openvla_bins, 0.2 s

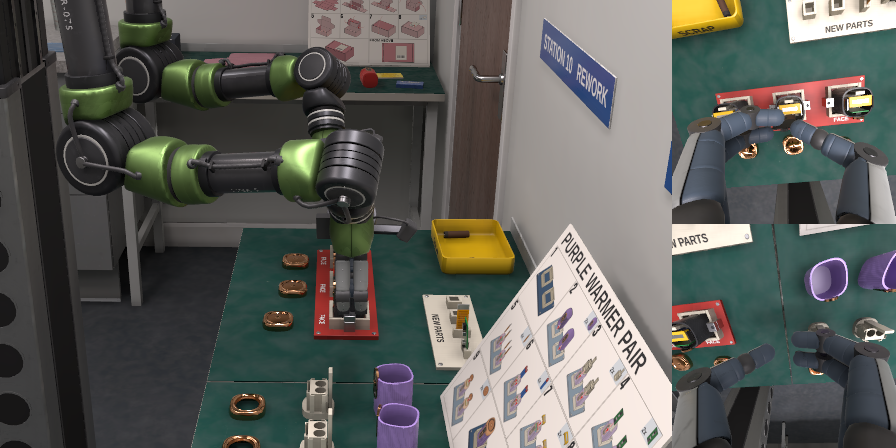R 23 109 1237, 2 91 42, -3 42 -91, 16, tips 0 -18 129, 12 16 130, -12 16 130. L 23 -14 1502, 27 89 37, -21 43 -88, 11, tips 0 15 129, 12 -9 128, -12 -17 132. Base. Camera 706, 1 -92 -39

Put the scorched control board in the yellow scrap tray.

128 128 128 128 128 128 34 128 128 128 128 128 128 128 128 128 153 116 148 126 129 119 0 128 128 128 128 128 128 128 128 128 128 128 128
